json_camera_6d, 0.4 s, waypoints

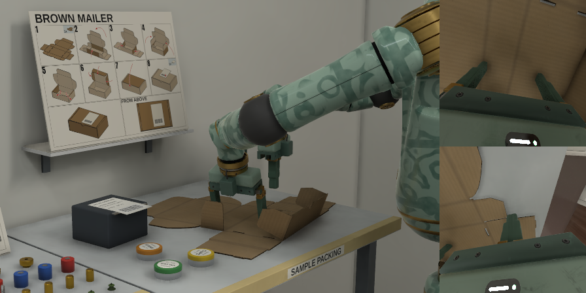R 139 95 1819, 1 98 20, 45 -18 88, 0. L 46 160 1629, 12 91 41, 87 10 -48, 103. Base. Camera 1280, 1 -98 -19
{"right": {"position": [0.139, 0.095, 1.819], "rotation": [-0.894, -0.083, 0.441, 0.449, -0.180, 0.875], "gripper": 0.000}, "left": {"position": [0.046, 0.160, 1.629], "rotation": [0.470, -0.413, 0.780, 0.874, 0.096, -0.476], "gripper": 0.103}, "base": [0.000, 0.000, 0.000]}

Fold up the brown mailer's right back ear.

{"right": {"position": [0.136, 0.123, 1.826], "rotation": [-0.899, -0.094, 0.428, 0.438, -0.182, 0.880], "gripper": 0.000}, "left": {"position": [0.047, 0.169, 1.630], "rotation": [0.468, -0.412, 0.782, 0.875, 0.088, -0.477], "gripper": 0.103}, "base": [0.000, 0.000, 0.000]}
